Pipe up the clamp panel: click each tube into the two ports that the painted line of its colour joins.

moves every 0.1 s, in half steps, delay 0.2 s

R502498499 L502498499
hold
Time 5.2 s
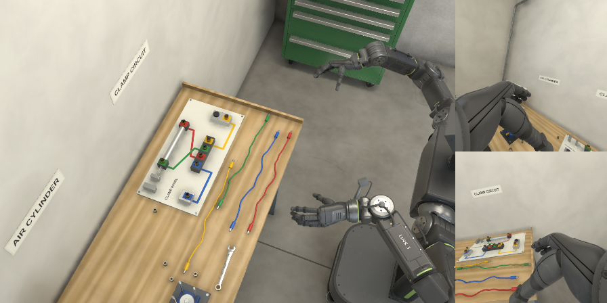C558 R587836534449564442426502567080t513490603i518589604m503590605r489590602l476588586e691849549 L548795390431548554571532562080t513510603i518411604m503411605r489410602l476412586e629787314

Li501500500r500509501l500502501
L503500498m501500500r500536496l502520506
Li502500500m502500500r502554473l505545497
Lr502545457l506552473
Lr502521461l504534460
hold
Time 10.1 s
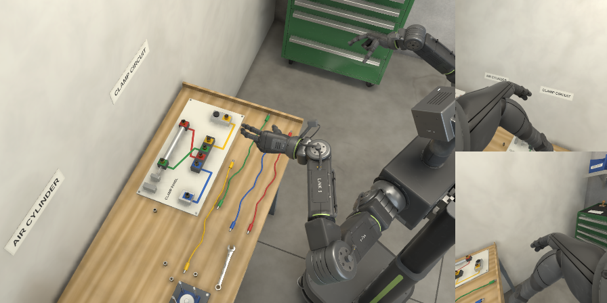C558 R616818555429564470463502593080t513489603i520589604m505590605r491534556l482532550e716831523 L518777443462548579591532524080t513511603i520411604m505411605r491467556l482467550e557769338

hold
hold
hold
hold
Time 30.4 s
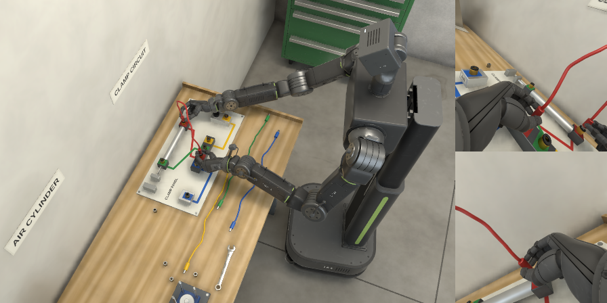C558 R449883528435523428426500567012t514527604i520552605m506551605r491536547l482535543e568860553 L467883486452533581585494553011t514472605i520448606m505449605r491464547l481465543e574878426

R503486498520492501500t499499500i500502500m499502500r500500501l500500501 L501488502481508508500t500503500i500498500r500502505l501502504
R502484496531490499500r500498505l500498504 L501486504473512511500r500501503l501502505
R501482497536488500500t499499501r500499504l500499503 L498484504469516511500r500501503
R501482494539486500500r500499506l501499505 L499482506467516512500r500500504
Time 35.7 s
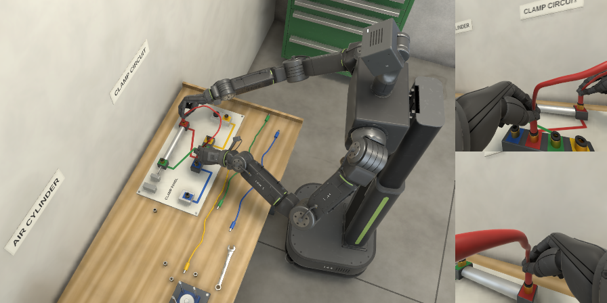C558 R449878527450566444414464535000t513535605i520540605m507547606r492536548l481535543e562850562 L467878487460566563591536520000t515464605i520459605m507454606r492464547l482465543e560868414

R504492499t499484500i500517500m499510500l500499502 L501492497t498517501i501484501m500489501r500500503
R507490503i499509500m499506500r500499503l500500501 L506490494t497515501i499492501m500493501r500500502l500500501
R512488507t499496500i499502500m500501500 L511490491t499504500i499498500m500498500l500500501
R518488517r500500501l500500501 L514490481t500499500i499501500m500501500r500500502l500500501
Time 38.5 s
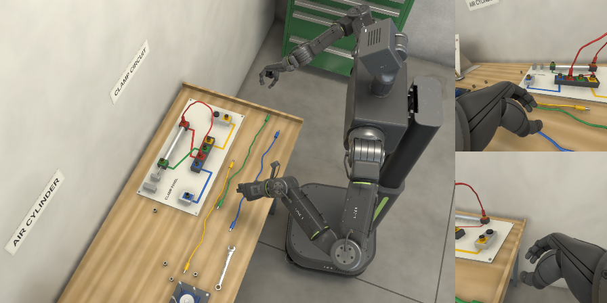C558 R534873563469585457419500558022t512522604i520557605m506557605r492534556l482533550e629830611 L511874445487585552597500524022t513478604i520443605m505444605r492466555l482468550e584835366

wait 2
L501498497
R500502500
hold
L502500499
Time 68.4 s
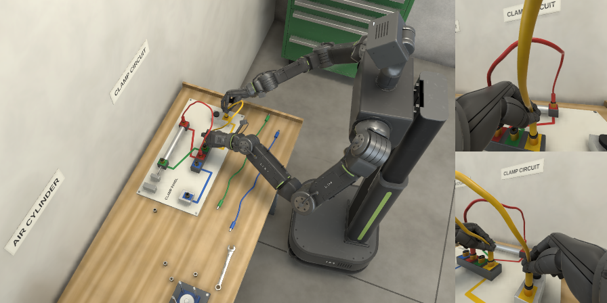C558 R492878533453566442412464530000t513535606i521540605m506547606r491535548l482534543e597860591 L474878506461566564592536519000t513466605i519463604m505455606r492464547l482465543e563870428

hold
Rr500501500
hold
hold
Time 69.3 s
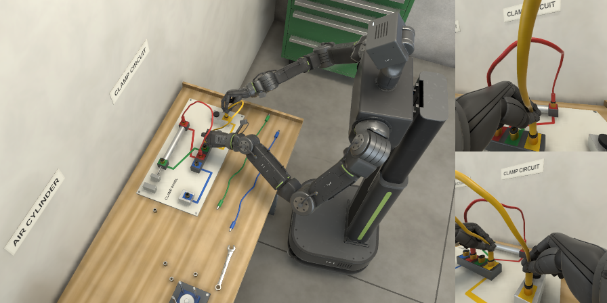C558 R493878533453567442412464530000t513536605i521540605m506548606r492536548l482535543e597861591 L474878506461567564592535519000t513466604i520463604m506454605r492464548l482465543e562869428

R502490499t498484500i499511501r500500502l500499502 L502488496t498516501i499490500r500500502l500501502
R508490502t499493500i499503500m500502501l500500501 L507488493t499507501i499496500m500498500l500500501
R512492507t500499500r500500502l500500501 L509490489t500501500l500500501
R514492517t500502500 L511492481t500497500r500500502
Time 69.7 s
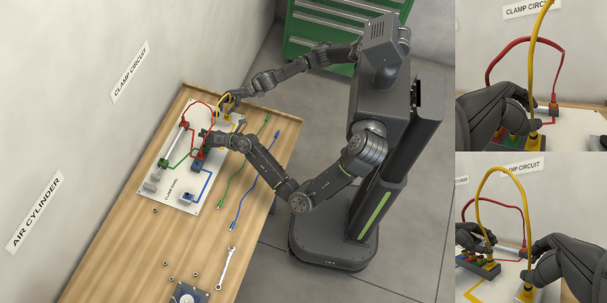C558 R492877533454567442411466530023t513522604i520557605m506557605r492534553l482533549e597860592 L473878506462567563592534519022t513478604i521444605m505443605r492466552l482467549e562869427

R517490525 L514490471
R528484534 L521484459
R540480545498502497500 L533480449501502497500r500500501
R555482557496506491500 L546482435502502489500
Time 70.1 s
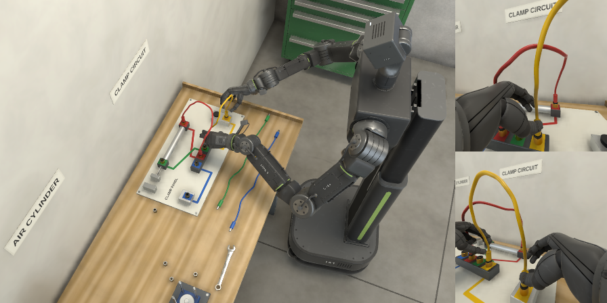C558 R494876536454567442411465530023t512521604i520557605m506557606r492534555l482533550e599859594 L475876503462567563592534519023t512479604i520443605m505443605r492466555l482467550e563869424

R569488567493512483500e556454559 L555488424502502482500
R579494575490516475500e566444562 L564494416503502472500
R585500580489518469500 L571500412504502466500
R588502581488520467500 L573502408503502464500e532440394
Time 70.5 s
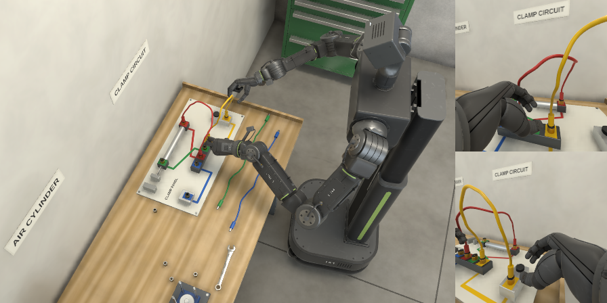C558 R503873546455568442411471534023t512521604i520557605m506557606r492534555l482533550e607853603 L482873492466569564594529518022t512478604i520443605m506443605r492466555l482467550e567867412

R590502580490520468500 L575502407501502466500e537428393
R592502568497520471500 L576502405495500472500e540420398
R591500557505520472500 L577500407487498477500
R587498543513520477500 L578500412480494485500
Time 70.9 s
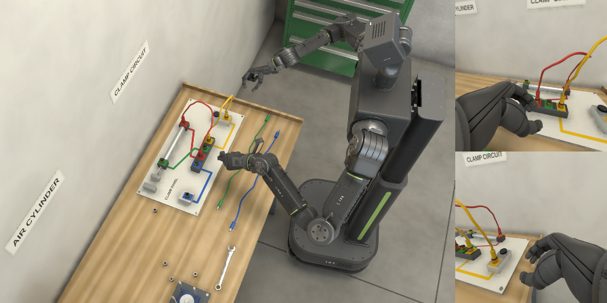C558 R518873560462572442412490546023t512521604i520557605m506557606r492534555l482533550e621841614 L496873476481573566598509518022t512478604i520443605m505443605r492466555l482467550e574857393

R581498530518518481500 L572498418476494490500
R565498521517514486500 L559498434478494493500
R547500512513508491500 L542498455484496494500
R524500508508504494500 L522500476491498497500
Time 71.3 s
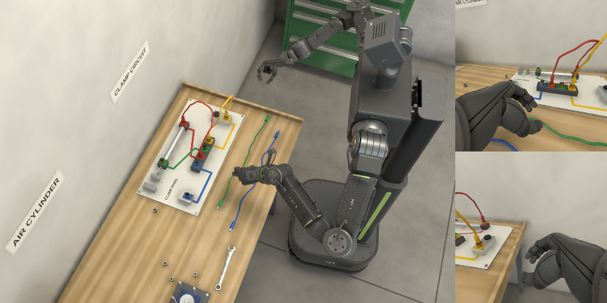C558 R534873569466581451418500557023t512521604i520557605m506557606r492534555l482533550e631827619 L510873460488581558598500520022t512478604i520443605m505443605r492466555l482467550e582842377

L509500489
R504500502
hold
hold
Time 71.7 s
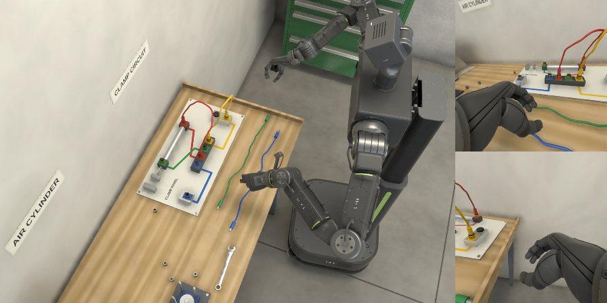C558 R540873571468585458420500560023t512521604i520557605m506557606r492534555l482533550e633823620 L515873454489585552598500522022t512478604i520443605m505443605r492466555l482467550e585833373

hold
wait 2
R504500499
hold
hold
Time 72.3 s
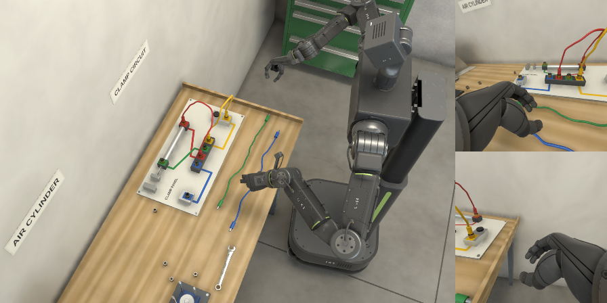C558 R540873572468585458420500560023t512521604i520557605m506557606r492534555l482533550e633822620 L515873453489585551598500522022t512478604i520443605m505443605r492466555l482467550e585833372

hold
hold
B499503500
B497512502
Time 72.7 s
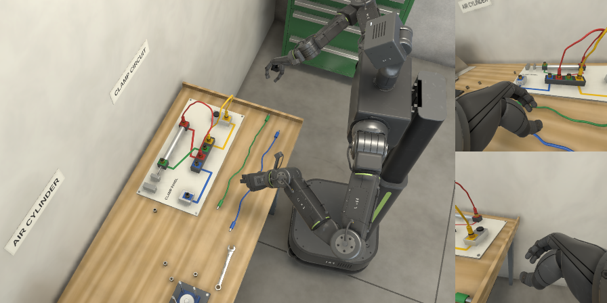C558 R540873572468585458420500560023t512521604i520557605m506557606r492534555l482533550e633822620 L515873453489585551598500522022t512478604i520443605m505443605r492466555l482467550e585833372

B494525504
B491537506
R500494486 B488547507
B486555508
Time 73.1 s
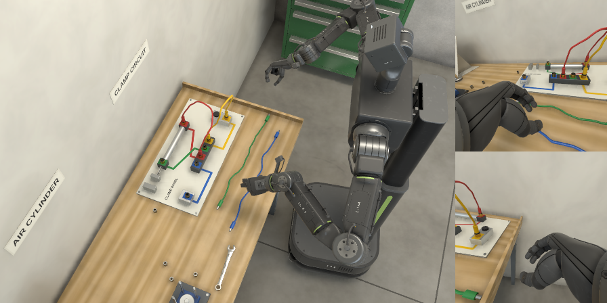C558 R540874565469585457419500559023t512521604i520557605m506557606r492534555l482533550e633822615 L515873447488585551597500523022t512478604i520443605m505443605r492466555l482467550e585833367

B485559508
B485559509
B486556509
L502498503 B487550508
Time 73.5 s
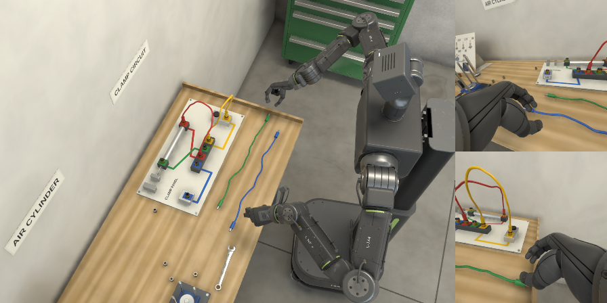C558 R539873532470585457418500557023t512521604i520557605m506557606r492534555l482533550e630822584 L518873413487585551597500525022t512478604i520443605m505443605r492466555l482467550e591833335

B489542506
B492532504
B495520503
B498508501
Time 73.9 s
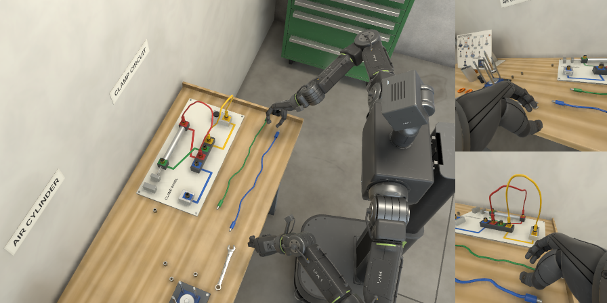C558 R539873511471585456417499555023t512521604i520557605m506557606r492534555l482533550e629822568 L520873392486585551596500527022t512478604i520443605m505443605r492466555l482467550e594833318

hold
hold
hold
hold
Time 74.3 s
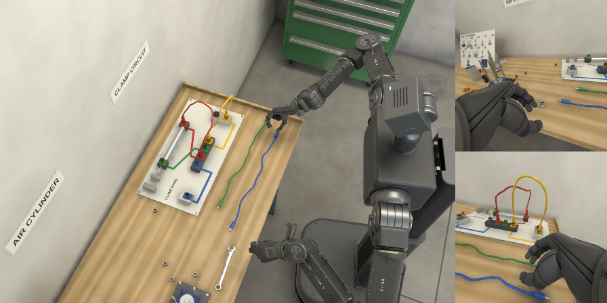C558 R539873509471585456417500555023t512521604i520557605m506557606r492534555l482533550e629822562 L521873390486585551596500527022t512478604i520443605m505443605r492466555l482467550e595834313

hold
hold
hold
hold
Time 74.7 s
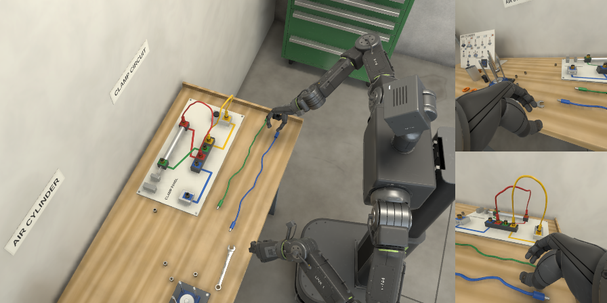C558 R539873508471585456417500555023t512521604i520557605m506557606r492534555l482533550e629822562 L521873389486585551596500528022t512478604i520443605m505443605r492466555l482467550e595833312

R501500504502500499500t500499501i500502500m500502500 L498500504497502499500t500502500i500498500m500498500
R499498506505500497500 L493500507494506502500
R495498511511498495500t500499500i500501500 L483500514487512502500
R492500517516498492500 L476502521482518502500
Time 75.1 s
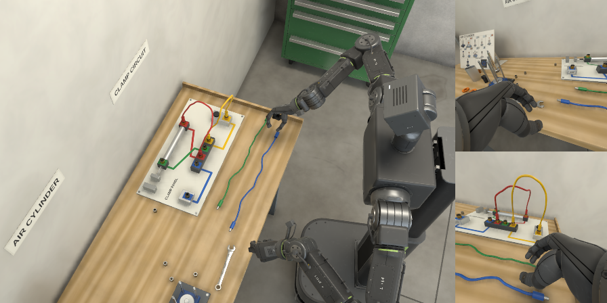C558 R539873509471585457417500555024t512521604i520558605m506558606r492534555l482533550e629822562 L520873390486585550596500527024t512479604i520442605m506442605r492466555l482467550e595833313

R490502524520496487500 L467504530477522501500
R487502528523496484500 L462506537473526503500
R488504529526496485500 L458506545471528503500
R490506531526496485500 L459508550469528504500
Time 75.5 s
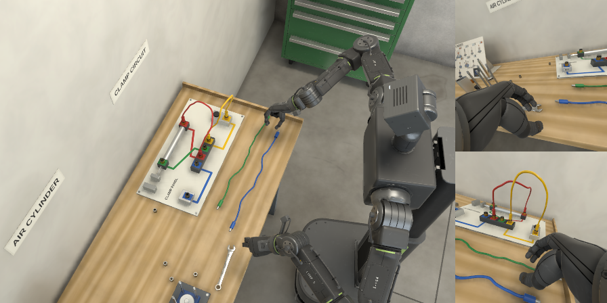C558 R537874513477591465416500554026t512520604i520558605m506559606r492534555l482533550e627824562 L515874394490591541599503516026t512480604i520441605m506441605r492466555l482467550e589840317

R492510534526498485500 L456510556469528504500
R494514538524498486500 L456514561470530506500
R497518538526496485500 L454518567472530505500
R498522540526496485500 L454520572471528503500
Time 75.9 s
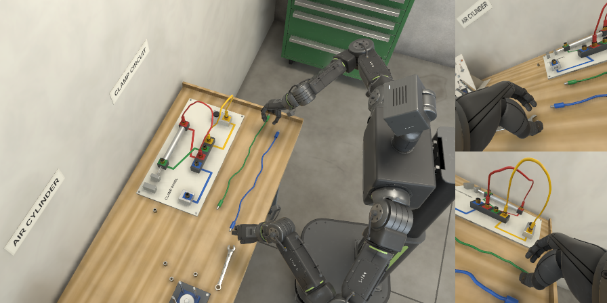C558 R535876520488598482414499552026t512520604i520558605m506559606r492534555l482533550e623828561 L506877404495597522600507494026t512480604i520441605m506441605r492466555l482467550e574849331

R500526543526496485500 L451524578471528503500
R501528545526496485500 L450526584472528505500
R505532547526496485500 L449530589472528505500
R507534546524498486500 L450530591472528505500
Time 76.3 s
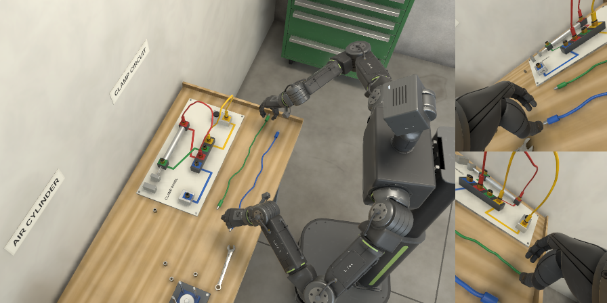C558 R535880528497600496413499550026t512520604i520558605m506559606r492534555l482533550e621830560 L498881415496600506597505477026t512480604i520441605m506441605r492466556l482467550e565852342

R507534543523498487500 L454530586473526503500
R507530539521498488500 L460526577476522504500
R505522528516498492500 L470520556483516504500
R505514518511498495500 L481514537491512504500
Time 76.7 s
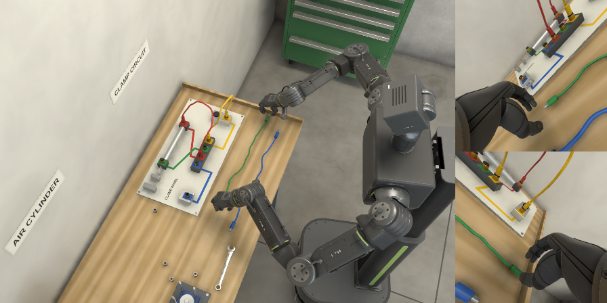C558 R536886537506599510412500548026t512520604i520558605m506559606r492534555l482533550e620832559 L489886431494599489592501460026t512480604i520441605m506441605r492466556l482467550e554853360

R503506508 L491508518497506502500
hold
hold
hold
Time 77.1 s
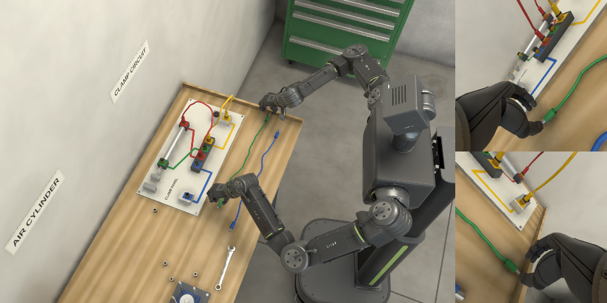C558 R536889540509598517412500547026t512520604i520558605m506559606r492534555l482533550e619833559 L485889438492598483589500454026t512480604i520441605m506441605r492466556l482467550e550852370

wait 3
R502496496 L502500496
hold
hold
L501498497
hold
hold
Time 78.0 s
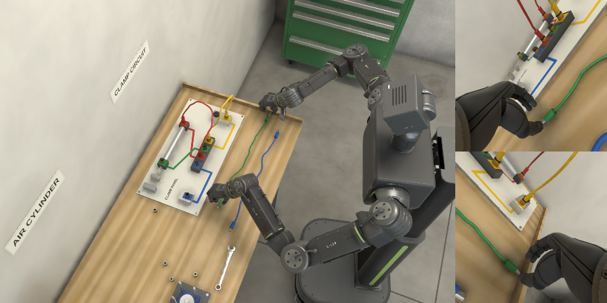C558 R536889540509598517412500547026t512520604i520558605m506559606r492534555l482533550e619833559 L485889438491598483589500454026t512480604i520441605m506441605r492466556l482467550e550852370

R500506493 L503506501
R497514488502498499500 L505512504501498502500
R496526483503496501500 L508524509
R497532481 L510530508499496503500e504508509
R499532484501498502500 L509532506
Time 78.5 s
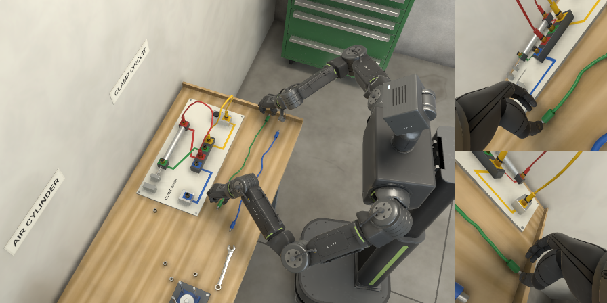C558 R536890539509598517411500546026t512520604i520558605m506559606r492534555l482533550e619834558 L485891438491598483589500455026t512480604i520441605m506441605r492466556l482467550e550852371

R499528488 L504526502
R501520494 L503520501
R501514497 L502514499
hold
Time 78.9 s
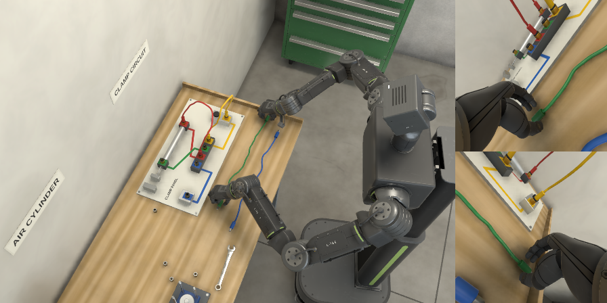C558 R535896537508598518411499545026t512520604i520558605m506559606r492534555l482533550e617838557 L486896440490598483590501456026t512480604i520441605m506441605r492466556l482467550e551854372

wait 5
Ri501501500 L502500499
hold
hold
Rt500504500i500495500m500494499 L502500496t500495500i500505500m500505500
hold
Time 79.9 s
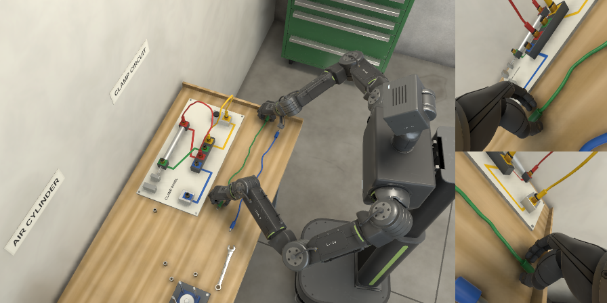C558 R535898537508598518411499545026t512520604i520559605m506559606r492534555l482533550e617839556 L486898440490598483590501456026t512480604i520441605m506441605r492466556l482467550e551854372

Rt500504500i500495500m500494500 Lt500495500i500505500m500505500
Rt500504500i500494500m500495500 Lt500496500i500505500m500505500
Ri500494500m500495500 Lt500496500i500505500m500505500
Rt500503500i500494500m500494500 L502502499t500496500i500506500m500505500
